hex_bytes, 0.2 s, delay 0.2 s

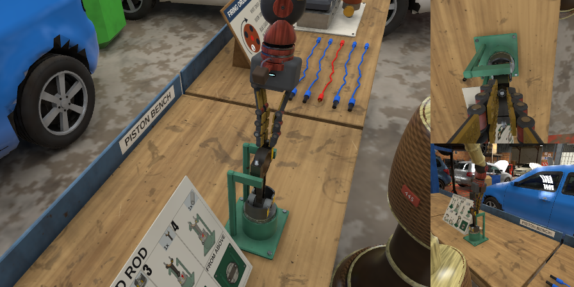R 88 522 626, -8 98 -18, 90 -1 -44, 12. Base. Camera 814, -3 65 76, 100 5 0

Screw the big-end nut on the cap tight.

7FE7FB802806816B60CB3800800800
